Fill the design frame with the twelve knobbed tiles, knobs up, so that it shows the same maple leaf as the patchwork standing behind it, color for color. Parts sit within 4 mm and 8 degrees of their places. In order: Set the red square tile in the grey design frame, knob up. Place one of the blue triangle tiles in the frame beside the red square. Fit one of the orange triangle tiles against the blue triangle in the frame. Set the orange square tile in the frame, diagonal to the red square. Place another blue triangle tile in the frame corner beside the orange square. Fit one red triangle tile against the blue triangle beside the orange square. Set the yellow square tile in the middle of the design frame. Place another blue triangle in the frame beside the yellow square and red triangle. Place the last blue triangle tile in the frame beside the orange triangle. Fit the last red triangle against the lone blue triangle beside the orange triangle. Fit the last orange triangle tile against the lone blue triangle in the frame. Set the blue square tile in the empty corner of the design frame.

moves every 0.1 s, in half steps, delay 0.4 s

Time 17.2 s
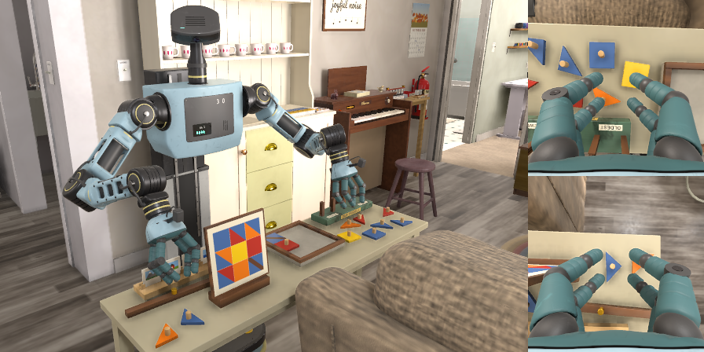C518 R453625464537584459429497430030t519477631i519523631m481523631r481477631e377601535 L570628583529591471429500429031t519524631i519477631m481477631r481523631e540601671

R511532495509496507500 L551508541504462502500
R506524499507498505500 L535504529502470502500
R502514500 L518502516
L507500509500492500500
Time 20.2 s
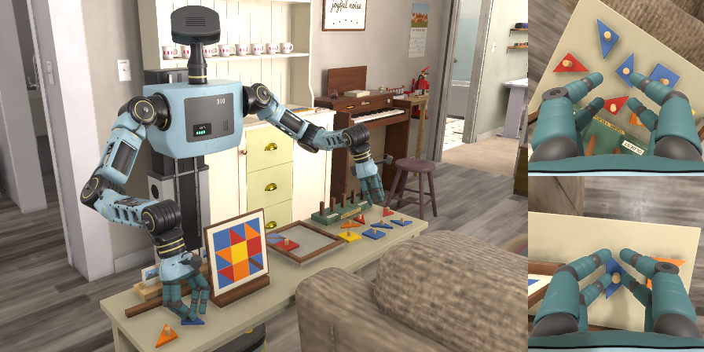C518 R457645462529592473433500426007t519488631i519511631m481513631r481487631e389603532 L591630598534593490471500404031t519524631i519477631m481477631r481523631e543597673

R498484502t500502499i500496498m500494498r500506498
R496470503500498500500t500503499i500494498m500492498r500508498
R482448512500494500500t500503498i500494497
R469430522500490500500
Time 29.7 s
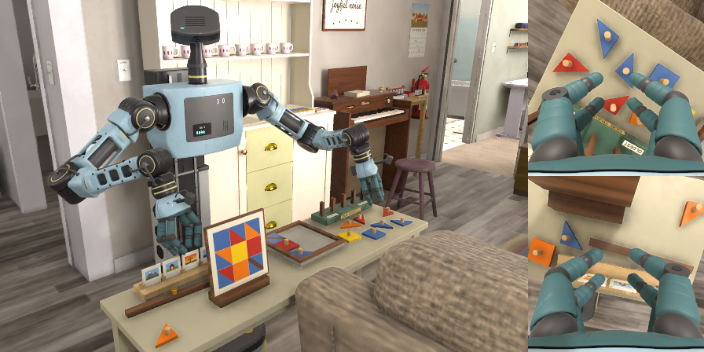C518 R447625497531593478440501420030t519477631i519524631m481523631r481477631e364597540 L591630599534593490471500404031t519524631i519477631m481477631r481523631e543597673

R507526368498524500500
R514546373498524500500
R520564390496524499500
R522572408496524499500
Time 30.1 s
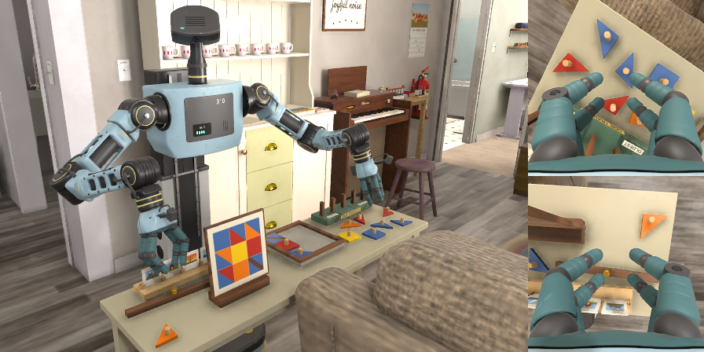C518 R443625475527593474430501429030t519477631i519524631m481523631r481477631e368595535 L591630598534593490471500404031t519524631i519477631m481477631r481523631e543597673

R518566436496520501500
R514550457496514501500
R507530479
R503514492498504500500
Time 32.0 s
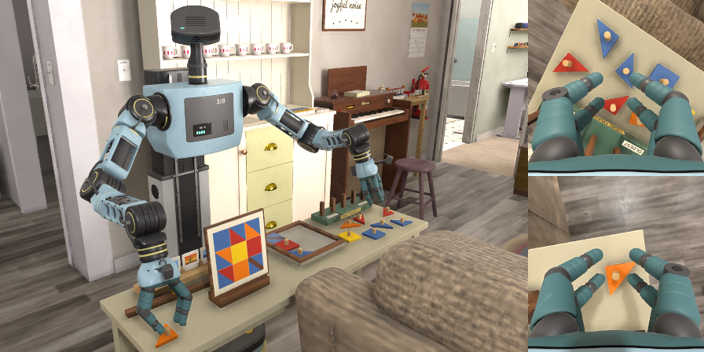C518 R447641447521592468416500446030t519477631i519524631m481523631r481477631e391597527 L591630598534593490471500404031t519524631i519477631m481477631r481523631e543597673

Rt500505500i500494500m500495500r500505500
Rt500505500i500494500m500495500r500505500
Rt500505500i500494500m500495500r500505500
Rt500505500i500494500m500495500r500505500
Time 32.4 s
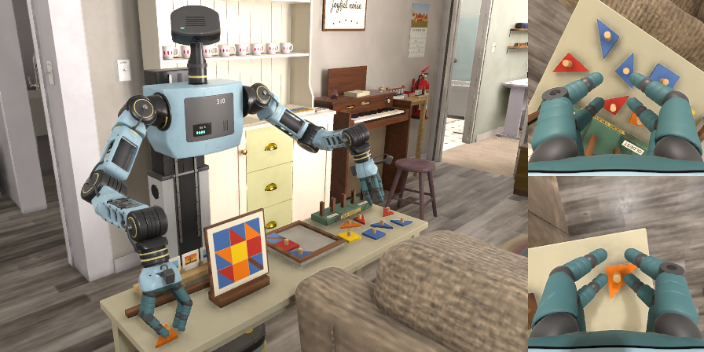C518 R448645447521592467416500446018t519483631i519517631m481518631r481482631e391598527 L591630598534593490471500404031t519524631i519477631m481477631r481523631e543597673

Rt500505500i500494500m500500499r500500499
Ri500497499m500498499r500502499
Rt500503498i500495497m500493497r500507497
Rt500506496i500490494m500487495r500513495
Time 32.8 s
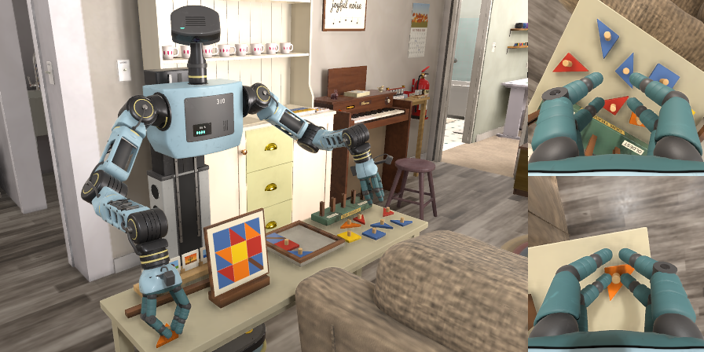C518 R448645447521592467416500446005t519489631i519510631m481513631r481487631e391598528 L591630598534593490471500404031t519524631i519477631m481477631r481523631e543597673

R500494502t500505497i500491495
R499484504t500501499i500497498m500494498r500506498
R497470506500498500500i500497499
R494448517500490500500
R490428533500482500500
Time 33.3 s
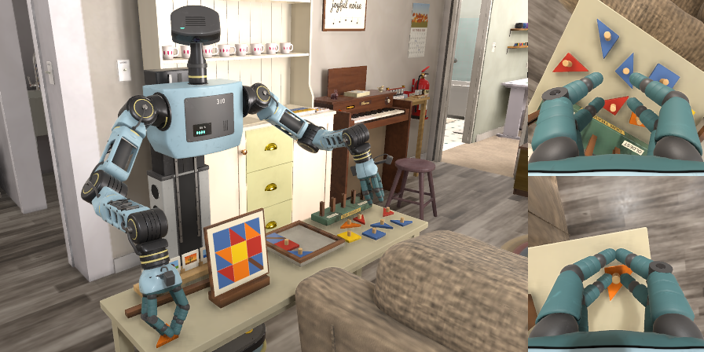C518 R448645447521592467416500446000t519493630i519506630m481512631r481488631e391598527 L591630598534593490471500404031t519524631i519477631m481477631r481523631e543597673

R484414558500474500500e439480504
R480410580500468500500
R481418600500466500500
R485430615500464500500
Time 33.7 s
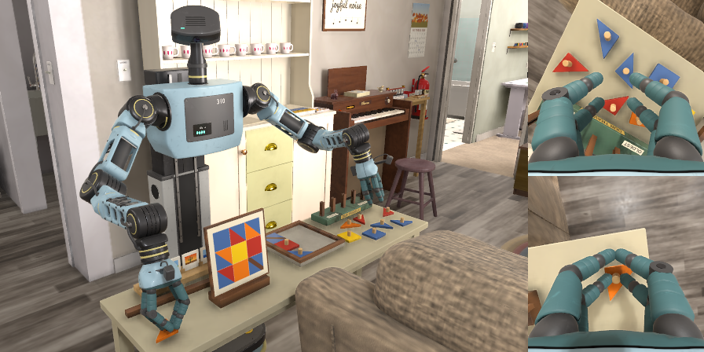C518 R448641448521592467417500445000t519493630i519506630m481512631r481488631e390598527 L591630598534593490471500404031t519524631i519477631m481477631r481523631e543597673

R492454622502464500500
R502474625502462502500
R514490625502462500500
R524498624502462500500
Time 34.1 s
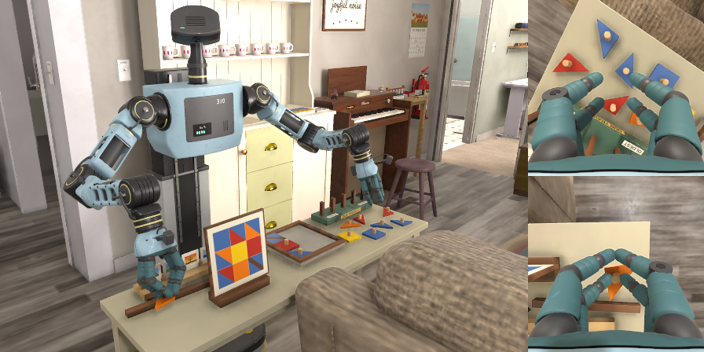C518 R445627459527592470427499432000t519492630i519506630m481512631r481488631e378594529 L591630598534593490471500404031t519524631i519477631m481477631r481523631e543597673

R535500621502464500500
R543500618504464501500
R556500614504464501500
R565500607502464500500
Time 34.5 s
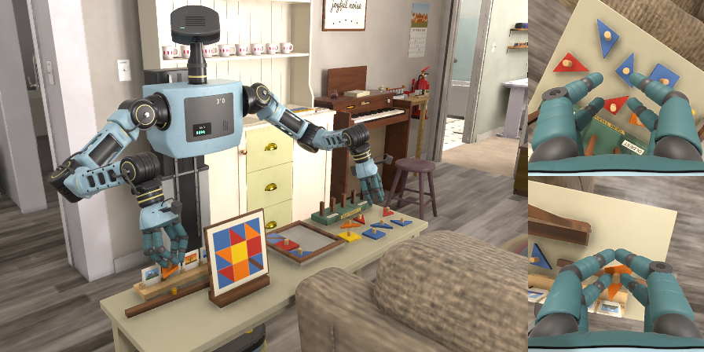C518 R445621479532592476443498418000t519492630i519506630m481512631r481488631e368593534 L591630598534593490471500404031t519524631i519477631m481477631r481523631e543597673

R574500602502464500500
R580500597502462498500
R585498592502462498500
R592498586500462498500
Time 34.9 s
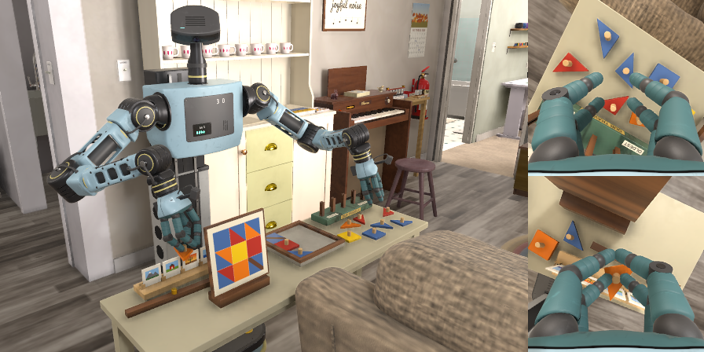C518 R452621499535592483460499408000t519492630i519506630m481512631r481488631e366595537 L591630598534593490471500404031t519524631i519477631m481477631r481523631e543597673

R597498579500464500500
R601498574500464500500
R604498568502462498500
R605498564502462498500
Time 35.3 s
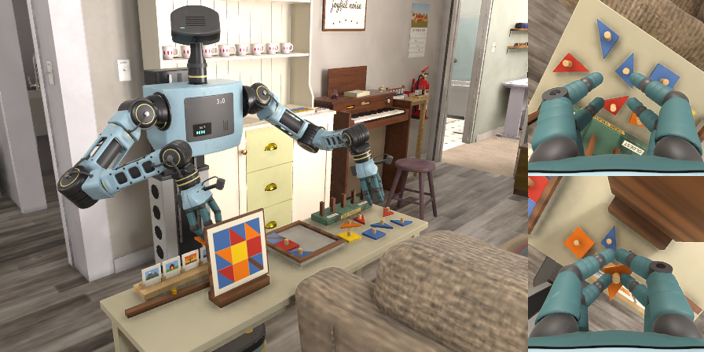C518 R465622515538592492480499402000t519492630i519506630m481512631r481488631e375598534 L591630598534593490471500404031t519524631i519477631m481477631r481523631e543597673

R607498558500462498500
R610500553500464498500
R613502547500464498500
R613506543500464498500
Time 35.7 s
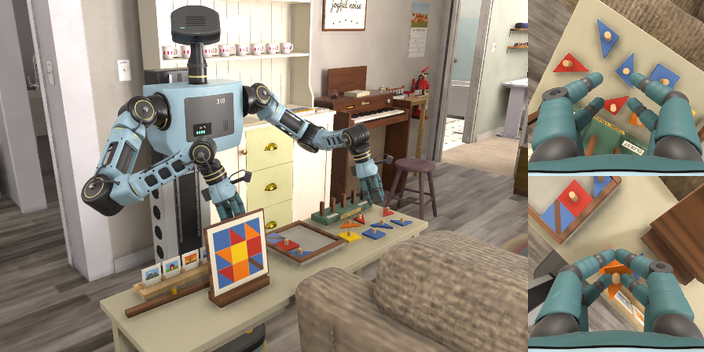C518 R482622527538593499501499400000t519492630i519506630m481512631r481488631e392603532 L591630598534593490471500404031t519524631i519477631m481477631r481523631e543597673

R612520537500464498500
R611536530500464498500
R600552523500464498500
R583558517498466498500
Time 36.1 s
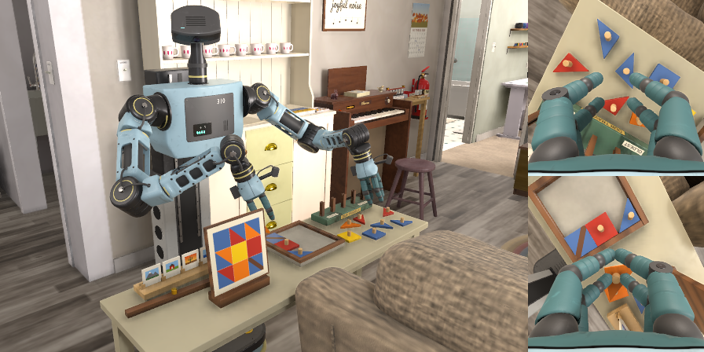C518 R500622536537592508522500402000t519492630i519506630m481512631r481488631e411604532 L591630599534593490471500404031t519524631i519477631m481477631r481523631e543597673

R559552512498472498500
R539540507498480498500
R520524503500488498500
R506512501
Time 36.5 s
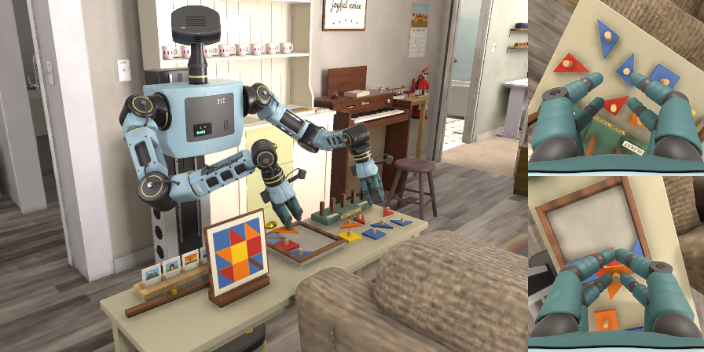C518 R519627542534593516542501409000t519492630i519506630m481512631r481488631e428601535 L591630599534593490471500404031t519524631i519477631m481477631r481523631e543597673

hold
hold
hold
hold
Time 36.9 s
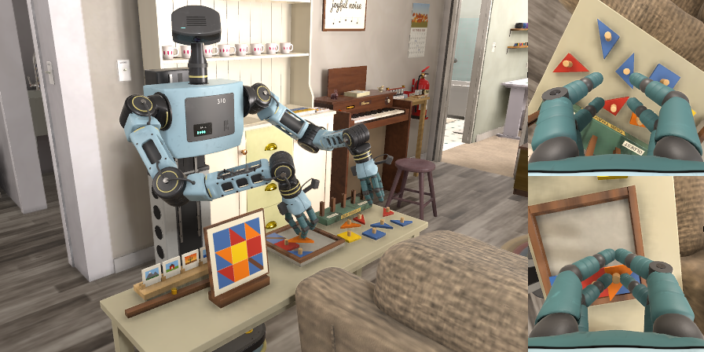C518 R527635543531593521554500416000t519492630i519506630m481512631r481488631e435599538 L591630599534593490471500404031t519524631i519477631m481477631r481523631e543597673

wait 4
R495510495500500498500
R491520493
R491528493500502498500
R492526497
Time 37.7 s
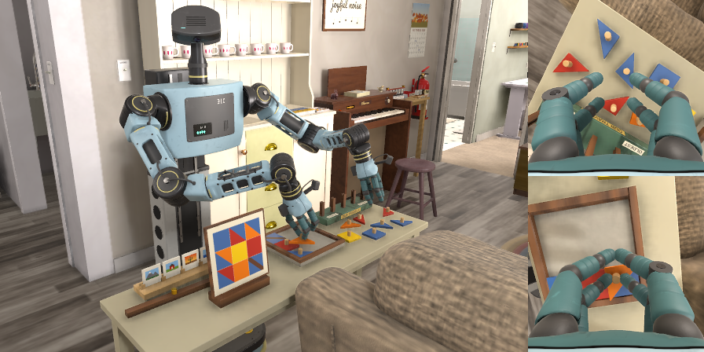C518 R528635543532592521555500416000t519492630i519506630m481512631r481488631e435599538 L591630599534593490471500404031t519524631i519477631m481477631r481523631e543597673

R496522499
R496518499
R494512497
R492508497
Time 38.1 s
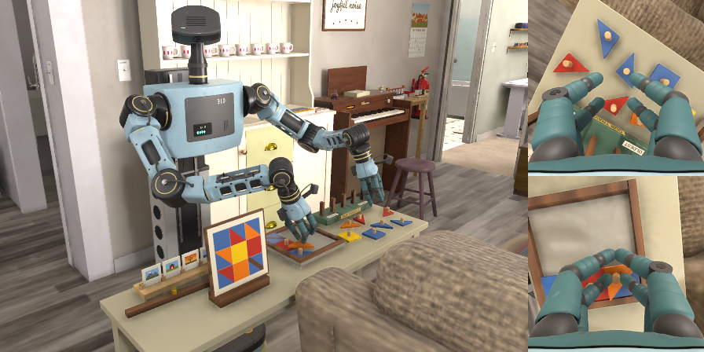C518 R527639542533592521555500416000t519492630i519506630m481512631r481488631e434600538 L591630599534593490471500404031t519524631i519477631m481477631r481523631e543597673

R492504497
hold
hold
hold
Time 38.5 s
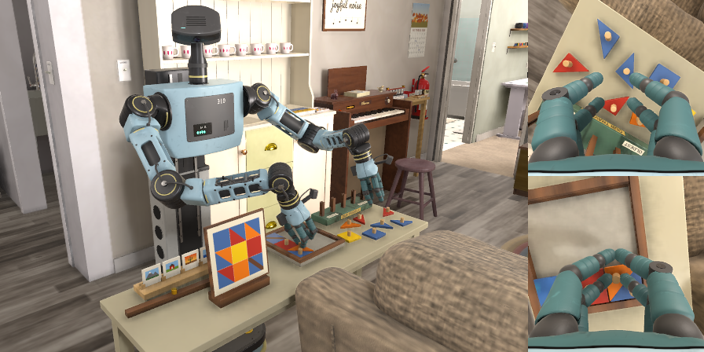C518 R526642542533592521554500416000t519492630i519506630m481512631r481488631e433601539 L591630599534593490471500404031t519524631i519477631m481477631r481523631e543597673

Rt500501500i500499499m500495498r500505498
R496496499t500494500i500506500m500502499r500498499
Rt500487501i500514501m500509500r500492500
Rt500485501i500516501m500510500r500490500
R498496500m500509500r500491500
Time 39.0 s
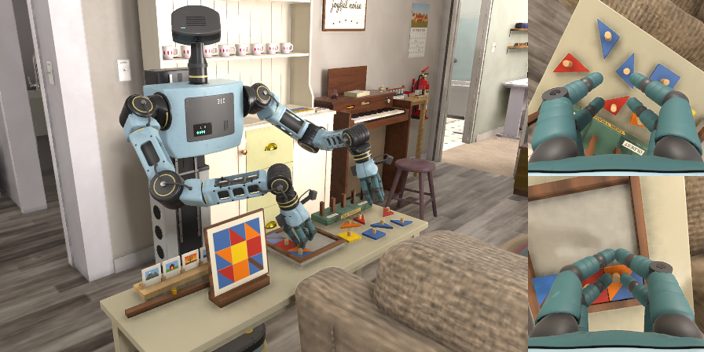C518 R526642542533592521554500416000t519492630i519506630m481512631r481488631e432602539 L591630599534593490471500404031t519524631i519477631m481477631r481523631e543597673

R498494500t500495500i500507500
R496486501
R492478501498502500500
R476466497498510500500
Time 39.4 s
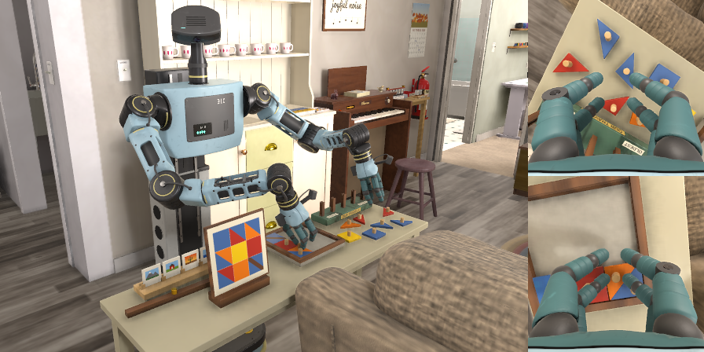C518 R526642542533592521554500416018t519482631i519516631m481518631r481482631e432602539 L591630599534593490471500404031t519524631i519477631m481477631r481523631e543597673

R457458490498520502500
R431458485499530504500
R410466480499536504500
R394482478499540504500
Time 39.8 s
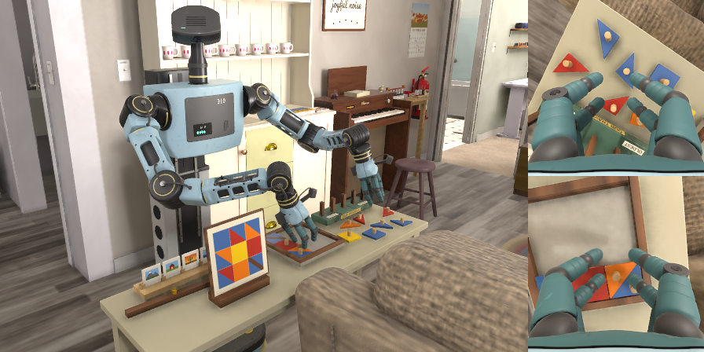C518 R526640542533592521554500416030t519477631i519523631m481523631r481477631e432601538 L591630599534593490471500404031t519524631i519477631m481477631r481523631e543597673

R388496477499540504500e399518485
R386512477499540506500
R386524475499540506500
R390534476501542506500
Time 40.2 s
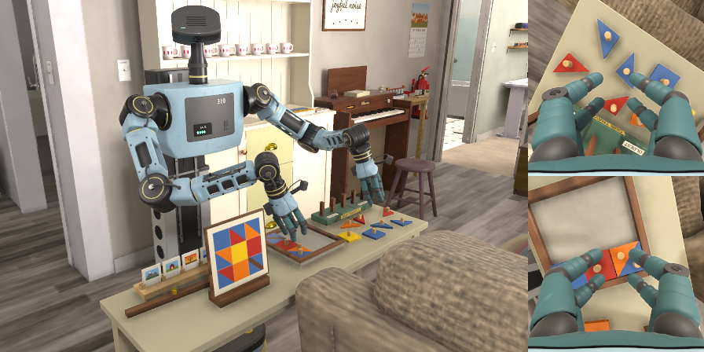C518 R517634540534593515541499409030t519477631i519523631m481523631r481477631e424603535 L591630599534593490471500404031t519524631i519477631m481477631r481523631e543597673

R400538479501540506500
R421534484501534506500
R445526489499524504500
R471516494499514504500
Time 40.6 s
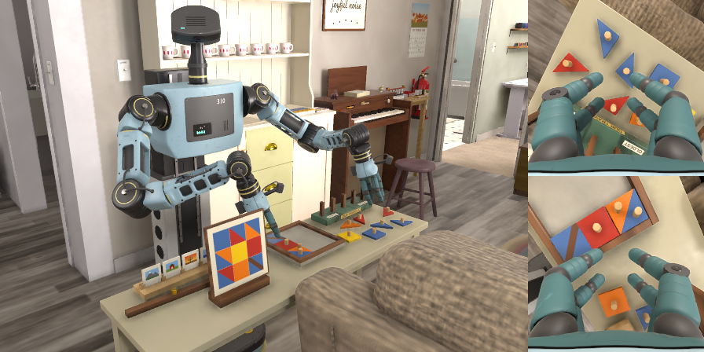C518 R498634536535593506519499402030t519477631i519523631m481523631r481477631e406606534 L591630599534593490471500404031t519524631i519477631m481477631r481523631e543597673

hold
hold
R498500500
hold
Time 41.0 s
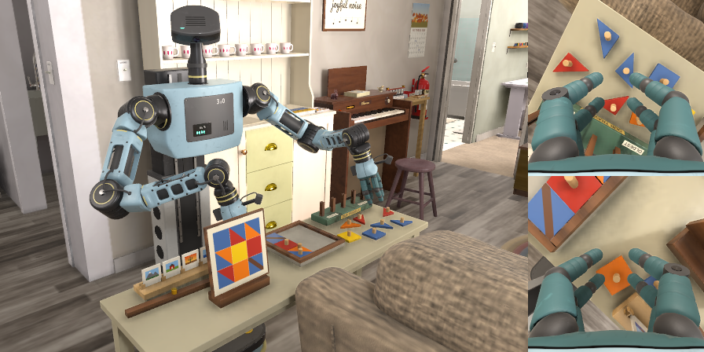C518 R484640532533594499499499400030t519477631i519523631m481523631r481477631e392607536 L591630599534593490471500404031t519524631i519477631m481477631r481523631e543597673

hold
R500512502t500505500i500495500m500495500r500504500
R499524504502500500500
R499530504t500505500i500495500r500504500
R499526504t500505500i500495500m500495500r500504500
